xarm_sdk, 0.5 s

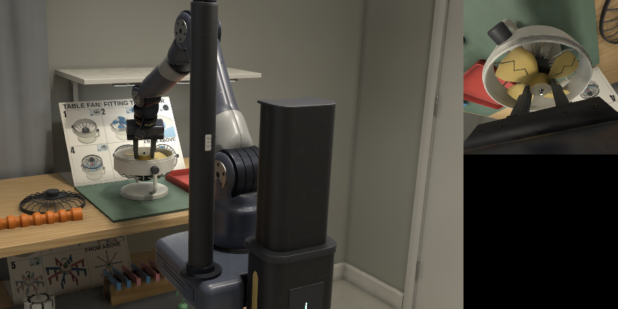R 616 34 981, 40 -10 -91, 24 97 0, 40. Base. Camera -1064 634 1416, 85 -46 -24, -47 -88 3
arm.set_servo_cartesian([616.1, 33.8, 981.3, -179.8, 24.6, 166.1])
arm.set_gripper_position(308)
base.move(0.0, 0.0, 0.0)

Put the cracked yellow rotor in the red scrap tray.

arm.set_servo_cartesian([619.6, 13.0, 1040.4, -179.8, 24.7, 166.1])
arm.set_gripper_position(235)
base.move(-0.1, 0.0, 0.0)
